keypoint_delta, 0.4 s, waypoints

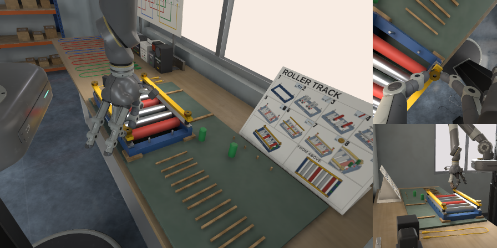R -148 418 549, 0 100 0, -39 0 -92, 24, tips 0 -25 176, 30 125 157, 0 22 179, -30 124 157. Base. Camera 1363, 5 58 81, 100 -8 0

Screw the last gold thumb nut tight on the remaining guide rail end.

R501501499501499479499499523t500513496i500493506m500479492r500492506 B500500500
